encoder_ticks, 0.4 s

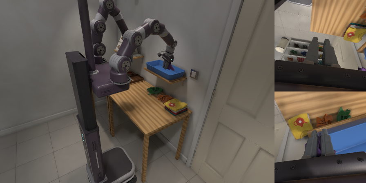R joints -9 37 20 69 19 49 -3, 560 -56 478, 7 26 -96, 0 97 26, 11. L joints 4 7 11 131 31 36 -121, 331 141 508, 0 -31 -95, 100 0 0, 14. Torso joints 976. Base. Camera -329 -967 951, 48 72 -50, 84 -54 2
1949,2468,2277,2830,2265,2610,2016,11,2098,2133,2172,3542,2406,2459,673,14,976,0,0,2048

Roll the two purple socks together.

1949,2467,2277,2831,2266,2609,2018,6,2098,2132,2172,3543,2407,2458,673,14,976,0,18,2047
